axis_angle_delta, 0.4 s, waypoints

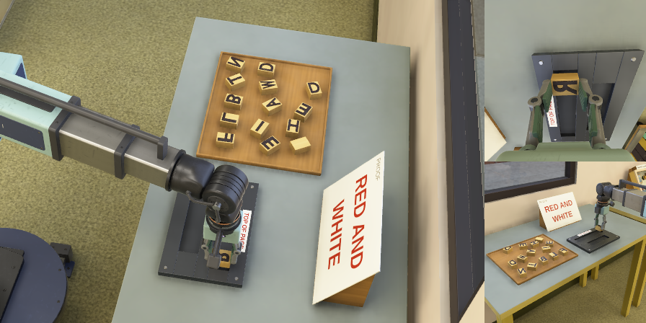R 678 -141 53, 0 0 -100, -100 -1 0, 41. Camera 770 -988 1439, -5 62 -78, 99 15 6

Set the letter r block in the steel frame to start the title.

position: -0.1 0.0 -1.9; rotation: -0.20 -0.89 0.41 0.1; gripper: 2.6
